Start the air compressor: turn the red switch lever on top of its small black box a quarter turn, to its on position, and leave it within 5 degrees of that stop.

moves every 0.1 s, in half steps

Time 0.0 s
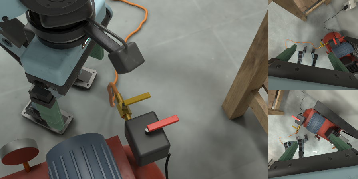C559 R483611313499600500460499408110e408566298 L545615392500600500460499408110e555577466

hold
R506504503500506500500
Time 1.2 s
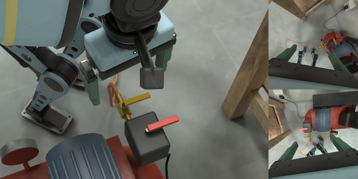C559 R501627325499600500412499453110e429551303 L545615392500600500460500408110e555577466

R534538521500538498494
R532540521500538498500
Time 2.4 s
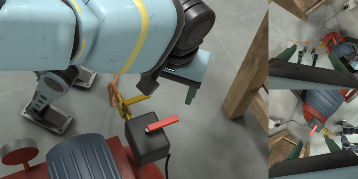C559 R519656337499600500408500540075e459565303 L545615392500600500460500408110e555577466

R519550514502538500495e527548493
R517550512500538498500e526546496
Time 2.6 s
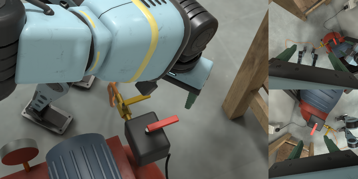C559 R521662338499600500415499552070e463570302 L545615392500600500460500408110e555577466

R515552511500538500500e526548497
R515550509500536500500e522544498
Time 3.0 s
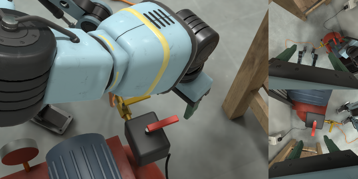C559 R524672340499600500432500573070e468580302 L545615392500600500460499408110e555577466

R504528504500520498500e506526499
R502518502500512500500e502518498
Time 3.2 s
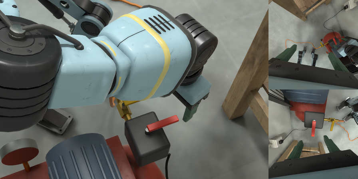C559 R525675340500600500437500578070e469583302 L545615392500600500460500408110e555577466

R502510502500508500500e504512500
hold
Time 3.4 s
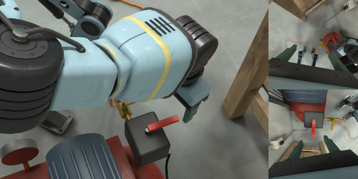C559 R525676341500600500439500579070e469584302 L545615392500600500460500408110e555577466

R498502500
hold
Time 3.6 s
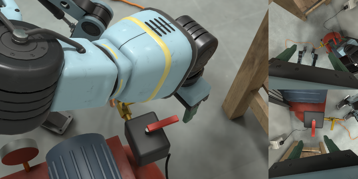C559 R525676340500600500439500579070e469585302 L545615392500600499460499408110e555577466

hold
R500504500500502500490
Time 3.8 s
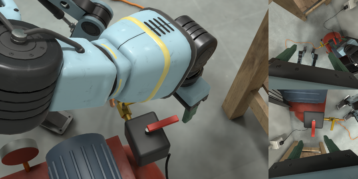C559 R525676340500600500439500579069e469585302 L545615392500600499460499408110e555577466

R500522500500510500500
R500540498500522500488
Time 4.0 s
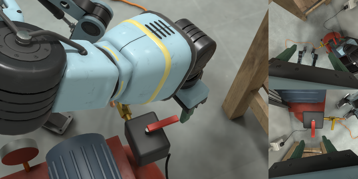C559 R525679340500600500443500582053e469585302 L545615392500600500460500408110e555577466

R500554498500528500500
R500560498500530500492
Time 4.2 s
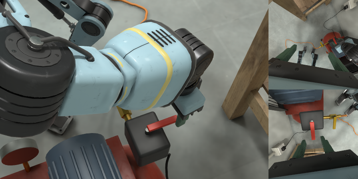C559 R525685340500600500453500588043e471588303 L545615392500600500460500408110e555577466

R500556498500524500500
R500548500500516500500
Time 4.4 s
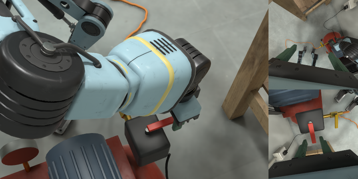C559 R525691340500600500461500592042e473591303 L545615392500600500460500408110e555577466

R500534498500508500500e502526500
R500522500e502518500
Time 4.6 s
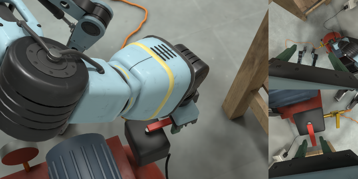C559 R525695340500600500463500593042e474594304 L545615392500600499460499408110e555577466

hold
R500502500500500500497
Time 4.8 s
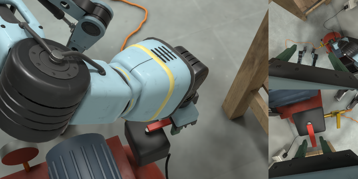C559 R525695340500600500463500593042e474595304 L545615392500600500460500408110e555578466

R500498500500500500497
hold
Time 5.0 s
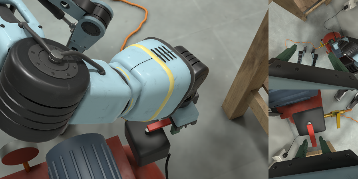C559 R525695340500600500463500593039e474595304 L545615392500600499460499408110e555577466

R500502500500500500461
hold
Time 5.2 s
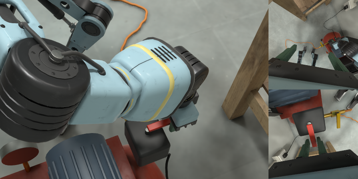C559 R525696340500600500463500593018e474595304 L545615392500600500460499408110e555577466

R500500500
hold
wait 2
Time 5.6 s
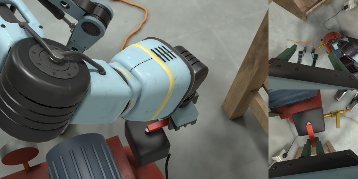C559 R525696340500600500463500593016e474595304 L545615392500600500460499408110e555578466

hold
R498500502500490498500
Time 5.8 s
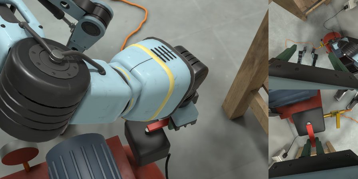C559 R525696340500600500462500593016e474595304 L545615392500600500460499408110e555578466

R497500508500478498500
R493500513500468500500
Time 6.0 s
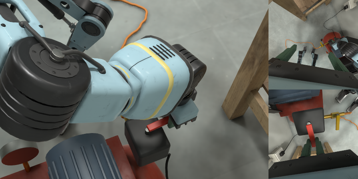C559 R524696341500600500454500589015e474595304 L545615392500600500460499408110e555578466

R491500515500464500500
R489500515500462500500
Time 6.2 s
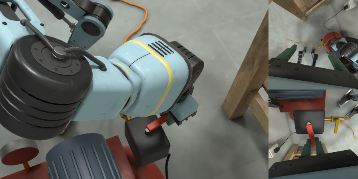C559 R523696343500600500441500581015e475594304 L545615392500600500460499408110e555578466

R489500515500460500500e500500500
R487500513500460500500e489516493
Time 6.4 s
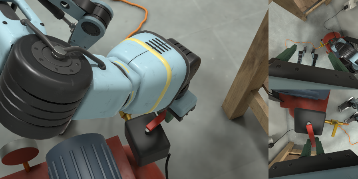C559 R522696345500600500430500571016e475594304 L545615392500600499460499408110e555577466

R487500511500462500500e487518491
R485500511500462500500e493506495
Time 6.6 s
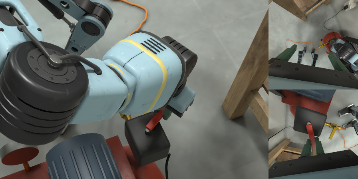C559 R520696346500600500420500560016e474596304 L545615392500600500460500408110e555577466

R485500510500460500500e498500498
R485500510500462500500e496494496
